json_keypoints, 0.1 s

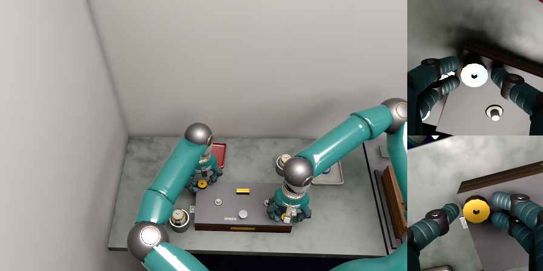R 375 -19 869, 0 0 -100, 66 75 0, 33, tips 0 -26 145, 12 25 147, -12 25 147. L 585 144 869, 0 0 -100, -19 -98 0, 33, tips 0 25 146, 12 -24 147, -12 -24 147. Base. Camera -27 391 1963, 56 -24 -79, -45 -89 -4
{"right": {"points": [375.7, -19.3, 989.1, 357.6, -39.0, 869.1, 392.6, 1.1, 869.1], "thumb": [0.0, -25.7, 145.4], "index": [11.5, 24.6, 146.6], "middle": [-11.5, 24.6, 146.6]}, "left": {"points": [584.8, 143.5, 989.4, 579.5, 117.9, 869.4, 589.7, 169.4, 869.4], "thumb": [0.0, 25.5, 145.7], "index": [11.5, -24.2, 146.8], "middle": [-11.5, -24.0, 146.9]}, "base": [0.0, 0.0, 0.000]}

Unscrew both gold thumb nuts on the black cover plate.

{"right": {"points": [375.0, -18.5, 989.0, 349.3, -26.5, 869.1, 400.0, -9.6, 869.0], "thumb": [0.0, -25.5, 145.4], "index": [11.5, 25.1, 146.5], "middle": [-11.5, 24.7, 146.5]}, "left": {"points": [583.5, 143.0, 989.5, 565.9, 123.7, 869.5, 600.8, 162.8, 869.6], "thumb": [0.0, 25.2, 145.7], "index": [11.5, -23.8, 146.3], "middle": [-11.5, -23.9, 147.0]}, "base": [-0.1, 0.1, 0.000]}
